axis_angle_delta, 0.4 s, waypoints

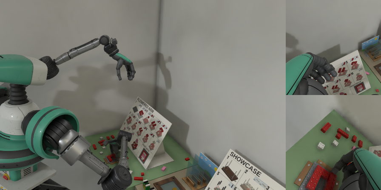R 450 -159 22, 1 2 -100, 48 88 2, 28, tips 15 16 124, 15 74 125, 6 45 63, -10 42 56, -22 42 51. L 510 -197 499, -27 -22 -94, -82 57 10, 45, tips 15 -17 124, 21 -77 125, 4 -77 125, -13 -77 122, -28 -80 109. Base. Camera -427 -862 878, 79 47 -38, 52 -85 3

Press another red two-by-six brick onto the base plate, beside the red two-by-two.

right position: -0.3 0.1 -0.5; rotation: 0.57 -0.56 0.60 0.8; gripper: 1.3; thumb: 0.1 1.2 -0.2; index: 0.1 -1.1 -0.2; middle: 0.0 0.0 0.0; ring: 0.0 0.0 0.0; little: 0.1 -0.1 0.0
left position: 0.0 0.0 0.0; gripper: 4.6; thumb: 0.0 0.0 0.0; index: 0.0 0.0 0.0; middle: 0.0 0.0 0.0; little: 0.0 0.0 0.0
base: 0.0 0.0 0.0
